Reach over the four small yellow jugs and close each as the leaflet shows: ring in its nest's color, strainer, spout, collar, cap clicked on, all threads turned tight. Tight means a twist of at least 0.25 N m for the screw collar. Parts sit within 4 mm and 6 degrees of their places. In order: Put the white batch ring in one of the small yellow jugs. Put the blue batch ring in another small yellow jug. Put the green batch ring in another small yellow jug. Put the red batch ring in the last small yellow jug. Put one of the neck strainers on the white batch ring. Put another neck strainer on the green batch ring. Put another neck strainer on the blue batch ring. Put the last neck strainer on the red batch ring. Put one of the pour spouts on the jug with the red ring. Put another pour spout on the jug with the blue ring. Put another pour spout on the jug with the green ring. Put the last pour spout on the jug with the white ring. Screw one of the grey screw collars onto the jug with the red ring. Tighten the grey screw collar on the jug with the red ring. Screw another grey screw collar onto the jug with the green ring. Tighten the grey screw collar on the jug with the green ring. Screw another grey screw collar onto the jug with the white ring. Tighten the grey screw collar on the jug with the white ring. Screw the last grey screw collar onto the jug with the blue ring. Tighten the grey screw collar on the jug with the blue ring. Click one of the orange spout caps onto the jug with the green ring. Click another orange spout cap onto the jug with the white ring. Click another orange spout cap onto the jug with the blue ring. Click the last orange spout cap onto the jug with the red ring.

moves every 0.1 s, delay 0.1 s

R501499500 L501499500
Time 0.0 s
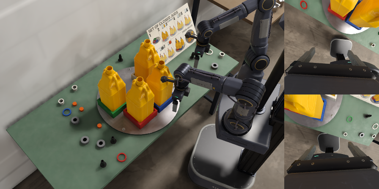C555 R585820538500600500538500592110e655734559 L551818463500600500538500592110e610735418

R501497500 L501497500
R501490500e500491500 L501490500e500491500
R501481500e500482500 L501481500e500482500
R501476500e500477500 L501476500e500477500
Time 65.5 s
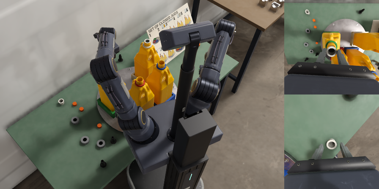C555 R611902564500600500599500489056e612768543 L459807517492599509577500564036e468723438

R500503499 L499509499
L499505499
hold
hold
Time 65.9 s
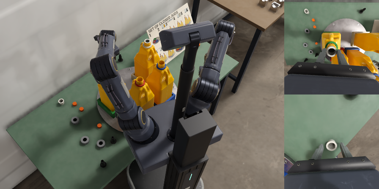C555 R611903564500600500599500489056e612769544 L459810517492599509577500564036e467723439

L500499498
R500499499500500500460 L500500498
R500499499500500500460 L500505499
R500499499500500500460 L500510499
L500511499
L500508499500500500517
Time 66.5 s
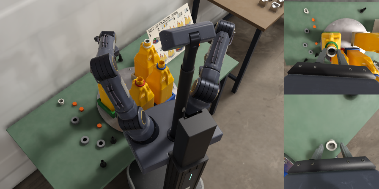C555 R611903564500600500599500489043e612769544 L459813517492599509577500564036e467723440

R499499499500500500460
R499499499500500500490 L500501498
R500499499500500500490
R500499499500500500490
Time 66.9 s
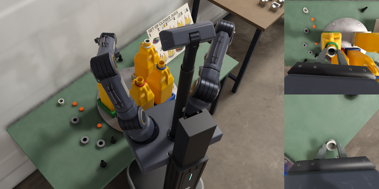C555 R611903564500600500599500489036e612769544 L459815517492599509577500564048e467724440

hold
hold
hold
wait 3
R500488499 L496492503
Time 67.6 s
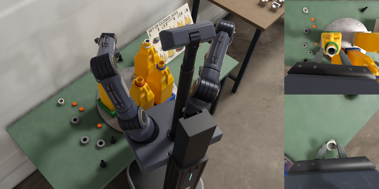C555 R611903564500600500599500489036e612769544 L459815517492599509577500564053e467724440

R499475499 L492486509500499499503
R493462496 L482493519
R486456493 L472507527499499499500
R479450490 L464521528
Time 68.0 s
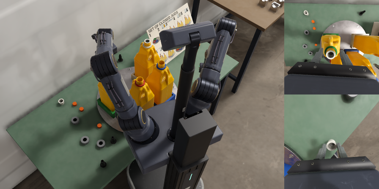C555 R609890562500600500599500489036e610757537 L452813525493599508576500565056e466725448

R475450488500500500500 L463529523499500499500
R472449486e486460467 L463535515499500499500
R471450486 L463538509
R470452486 L464539503500499500500
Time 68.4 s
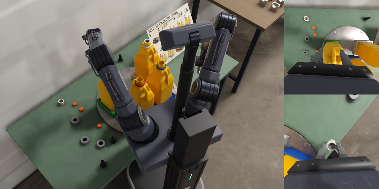C555 R598869558500600501599500489036e604740524 L437826532495600506576500565056e461732462

R469452485 L464540500500499499500
R467452485 L463541497
R468455485 L463539496499500500500
R467455485 L463538494499500500500
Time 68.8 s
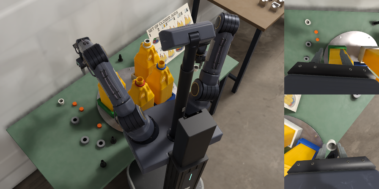C555 R585850552500600501599500489036e602729507 L422843532496600505575500566056e452741470

R466455485 L463538493499499499500
R464455485 L462538491
R463456485 L461537492
R463458485 L461535492500500500500
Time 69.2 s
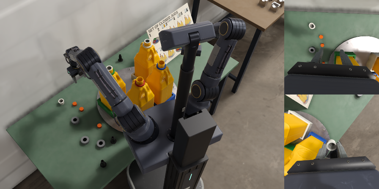C555 R570832545500600500599500489036e604724494 L406859529497600504575500567056e442753474

R463457484 L460535491499500499500
R462458484 L459535490499499499500
R462459483 L459533491
R461460483 L458532492499500500500
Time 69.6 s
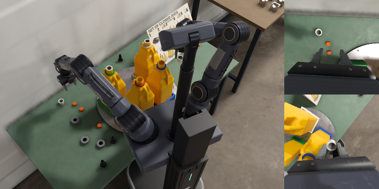C555 R555815539500600500599500489036e606724489 L389874525499600502574500567056e432768476

R461459483 L459532492499500500500
R462460483 L464528493499499499500
R464462482 L472522494
R469467484 L483515497
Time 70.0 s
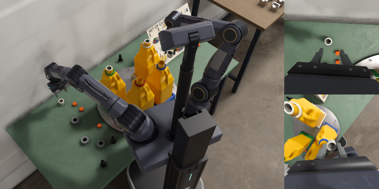C555 R539798532500600500599500489036e604723490 L374886522501600500574499568056e425788477

R475473487 L492509499
R484483491 L498503500
R492492495
R498497497
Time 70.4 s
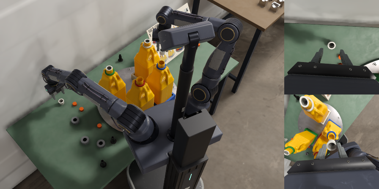C555 R531790528500600500599500489036e600723492 L371888522500600500574500568056e424792477

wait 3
R501500500
hold
L501498500
L501498501
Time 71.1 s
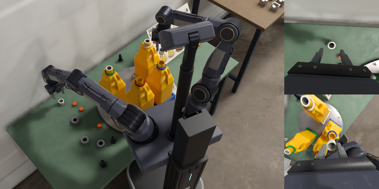C555 R531790528500600500599500489036e600723492 L372888522500600500574500568056e424791477

hold
L502499500
hold
hold
